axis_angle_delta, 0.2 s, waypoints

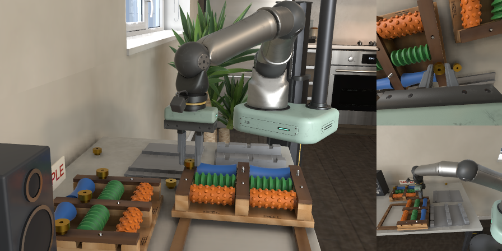R 689 138 91, 0 0 -100, 40 -92 0, 24. Base. Camera 1411 676 409, -77 -58 -26, -61 80 2

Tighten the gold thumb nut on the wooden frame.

position: 0.0 0.0 0.0; rotation: 0.00 0.00 1.00 29.4; gripper: 3.5
base: 0.0 0.0 0.0
